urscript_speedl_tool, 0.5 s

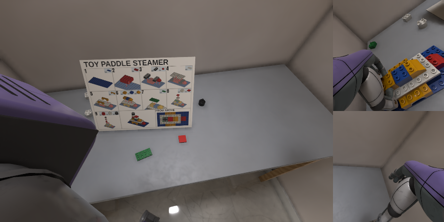R 381 14 204, 0 100 0, 50 0 87, 96, tips 15 -12 123, 21 106 124, 4 106 125, -13 107 122. L -507 576 210, 0 100 1, 26 1 -97, 16, tips 18 -25 106, 17 -67 108, 6 -45 63, -10 -43 56. Base. Head 30 55. Camera 614, 0 82 57, 100 0 0

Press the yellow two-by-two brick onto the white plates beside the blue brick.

speedl(in_tool([0.000, 0.000, 0.000, 0.00, 0.00, 0.00]), a=5) # right
rq_move(0) # right
set_thumb([0.000, 0.000, 0.000]) # right
set_index([0.000, 0.000, 0.000]) # right
set_middle([0.000, 0.000, 0.000]) # right
set_ring([0.000, 0.000, 0.000]) # right
speedl(in_tool([0.000, 0.002, 0.012, -0.01, 0.00, 0.00]), a=5) # left
rq_move(254) # left
set_thumb([0.000, 0.015, 0.005]) # left
set_index([-0.002, -0.017, 0.008]) # left
set_middle([0.000, 0.000, 0.000]) # left
set_ring([0.000, 0.000, 0.000]) # left
set_base([0.000, 0.000, 0.000])
set_head([0.00, 0.00])
